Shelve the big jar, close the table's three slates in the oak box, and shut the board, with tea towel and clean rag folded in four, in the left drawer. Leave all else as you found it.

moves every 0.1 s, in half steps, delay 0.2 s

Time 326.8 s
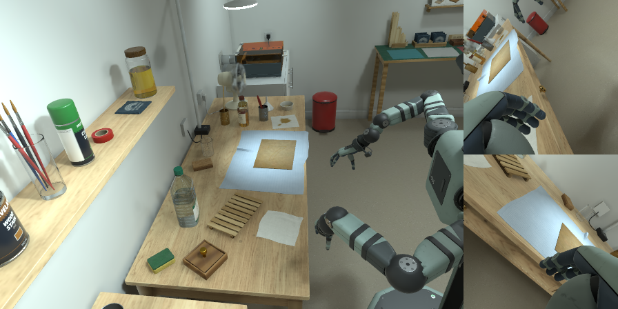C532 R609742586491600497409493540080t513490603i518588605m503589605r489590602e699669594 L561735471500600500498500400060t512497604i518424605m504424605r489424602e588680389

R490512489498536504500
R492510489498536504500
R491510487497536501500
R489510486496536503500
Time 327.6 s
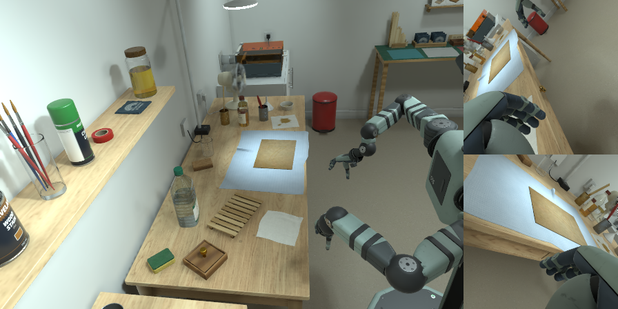C532 R603747581486599499442493581080t513490603i518588605m503589605r489590602e671673598 L561735471500600500498500400060t512497604i518424605m504424605r489424602e588680389

R493508488497528501500e390454476
R492504494501530503500e388436460
R494506495501534503500e391442450
R492508494498536504500e402456444
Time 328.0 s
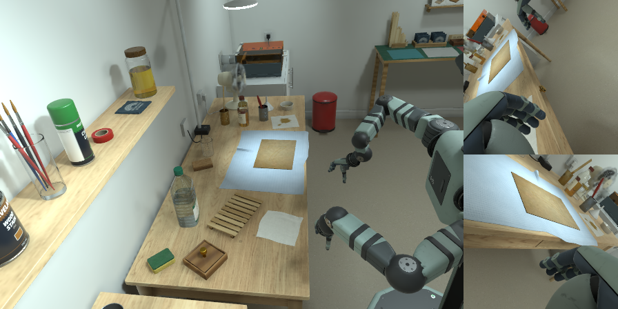C532 R601749579485599500460494592080t513490603i518588605m503589605r489590602e648666593 L561735471500600499498499400060t512497604i518424605m504424605r489424602e588680389

R492510489497536505500e418474445
R490512484495534511500t500501500i500501500m500499500r500498500e435488451
R490518480491530518500e452498461
R488520479490526522500t500501501i500499500m500498500r500498500e464504469
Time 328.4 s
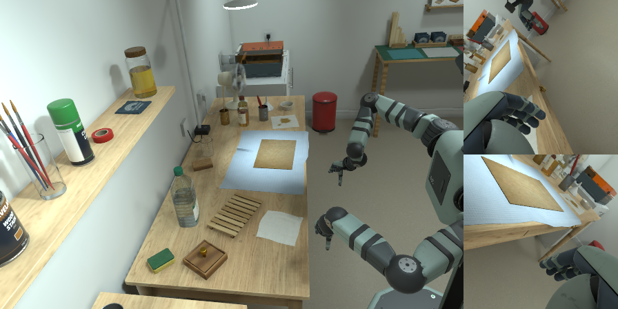C532 R598752577480598503486495599080t513490603i518588605m503589605r489590602e630659582 L560735471500600500498500400060t512497604i518424605m504424605r489424602e588680389

R489520477489524523500i500499500e465504467
R489520477490524526500t500502501i500498500m500498500r500498500e464506465
R487520476490524526500i500499500e465508463
R487522476489524523500t500502501i500499501m500498501r500498500e465512461
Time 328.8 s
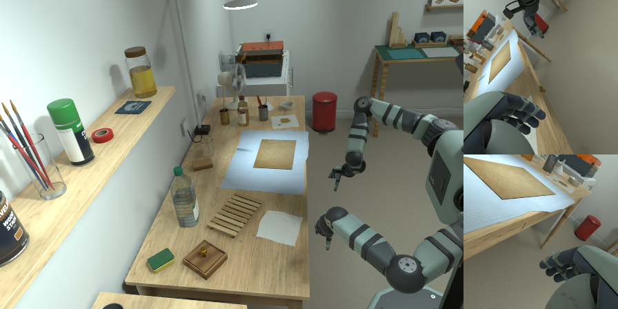C532 R595756572464593500505501600080t513491604i518587605m503587605r489588602e622660575 L561735471500600500498500400060t512497604i518424605m504424605r489424602e588680389

R489522477489524523500m500499500e466514459
R489520477491524524500t500502500i500498500m500498500r500498500e469512458
R487520476490524526500i500498500e470516457
R487520476490524526500t500502500i500498500m500498500r500498500e471520455
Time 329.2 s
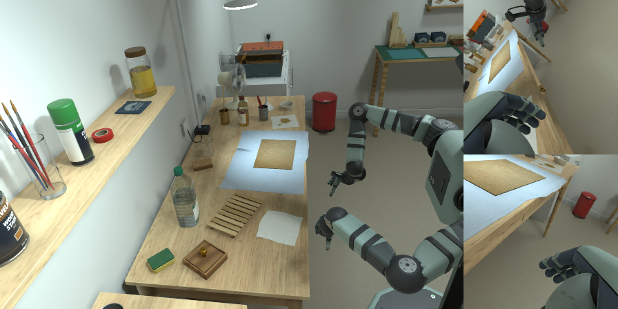C532 R591761567448585502522512597079t513493604i518585605m503585605r490586602e615662566 L561735471500600500498500400060t512497604i518424605m504424605r489424602e588680389

R487520476488524525500t500505501i500498501m500498500e472518453
R489522477489524523500t499502500i500498500r500498500e477524460
R487520476491524524500t500504501i500498500e482532467
R488522474491524524500t500509501i500495500m500498500r500498500
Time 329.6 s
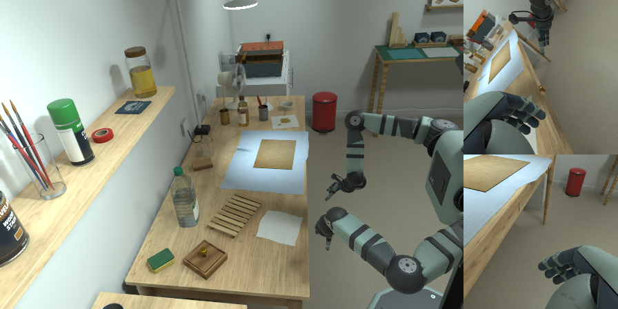C532 R588765562433574506536525590073t513497605i517583606m503583605r490584602e609667556 L561735471500600500498500400060t512497604i518424605m504424605r489424602e588680389

R487522476489524523500t500500499i500499500
R486522478486522524500t499500500r500497500
R486520478484516528500t500507500i500495500m500496500r500498500
R487520481482512529500t500500499i500498500m500497500r500497500
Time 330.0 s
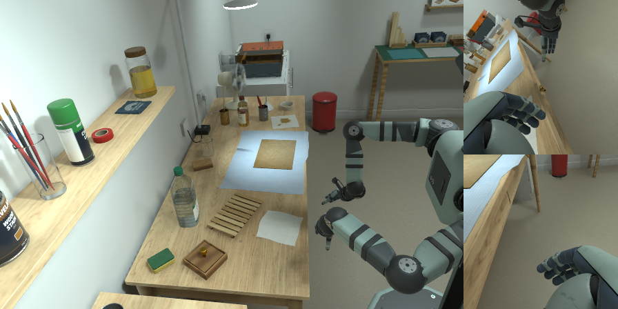C532 R584770557423562513546540580068t513500605i517580606m503581605r490582602e607674551 L560735471500600500498500400060t512497604i518424605m504424605r489424602e588680389

R486522482480510528500t500506500i500498500m500498500
R486522482480510528500t500496499m500499500r500498500
R486522482482510529500t500498500m500499500
R487522481482508529500t500499500i500499500m500497500r500498500
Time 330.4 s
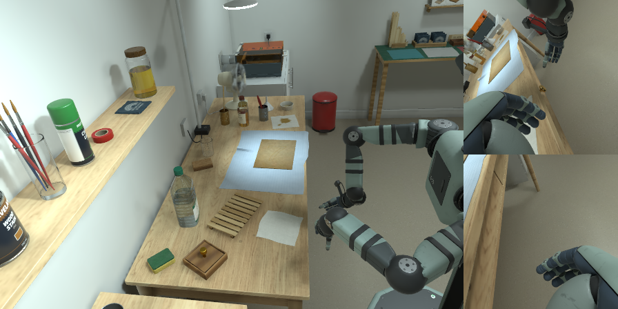C532 R580774553412546513541560569061t513504605i517577606m503579605r490579602e608680551 L561735471500600500498500400060t512497604i518424605m504424605r489424602e588680389

R485522480480508528500t500505500m500499500e514534513
R485522480480510528500t500501500i500501500m500499500r500498500e520540523
R487522481480510528500t500501500i500498500m500498500r500498500e518538518
R484522483481508526500t500507500i500496500m500496500r500497500e515530510
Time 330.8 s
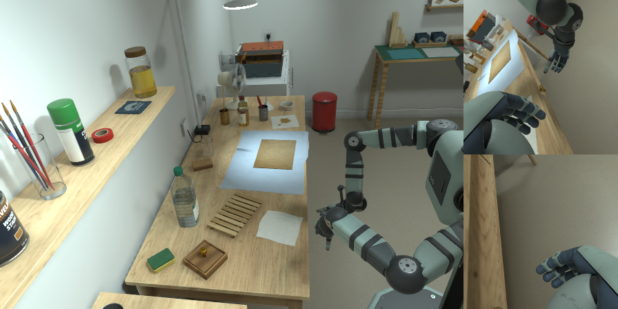C532 R576779549405528515532577556059t513505605i517577606m503577605r490577602e611688554 L560735471500600500498500400060t512497604i518424605m504424605r489424602e588680389

R475522483483506525500t500501500i500501500m500499500r500498500e509524500
R469518490489504519500i500499500m500498500r500498500e502514492
R463512498494502508500t500501500e499506493
R470506503t500507500i500495500m500497500e499502497
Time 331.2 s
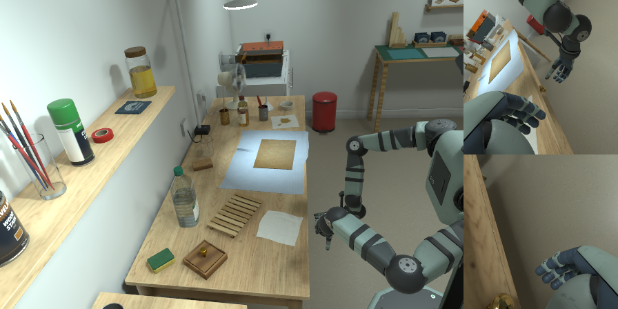C532 R571783546402512518519587545056t513507605i517576606m503575605r490575602e613694554 L561735471500600500498500400060t512497604i518424605m504424605r489424602e588680389

R486502502t500499500i500500499m500499500
Rt500499500i500501500
Rt500495500i500500499
Ri500499500
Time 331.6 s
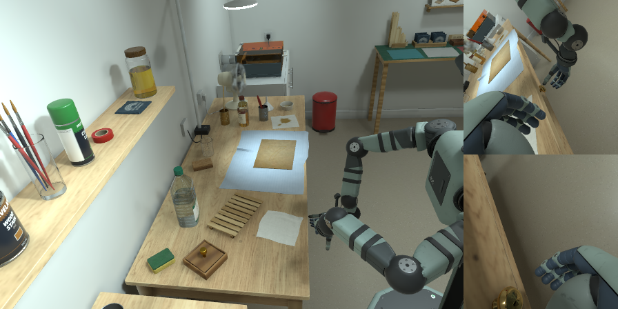C532 R566784547402512519519588544052t513508605i517574605m503573605r490574602e613694554 L560735471500600500498500400060t512497604i518424605m504424605r489424602e588680389

hold
R502498501
R503500504
hold
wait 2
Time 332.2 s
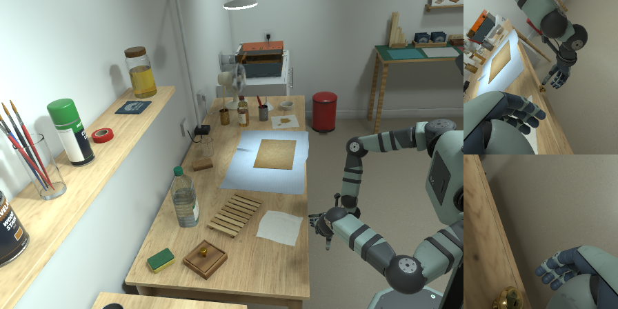C532 R566785547402512518519588544055t513506605i517573605m503573605r490574602e613694554 L560735471500600500498500400060t512497604i518424605m504424605r489424602e588680389

hold
R499498502
R496496503i500499500r500499500
R494496504t500504500i500497500m500498500
R492496503t500500499i500499500m500499500
R492496503t500501500i500499500
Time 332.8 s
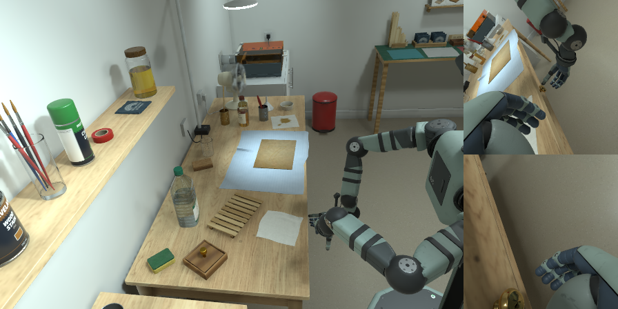C532 R566784547402512518519588544054t513506605i517573605m503573605r490573602e613694554 L561735471500600500498500400060t512497604i518424605m504424605r489424602e588680389

R492496503t500499500i500501500
R492496503
R492496503
R492498503
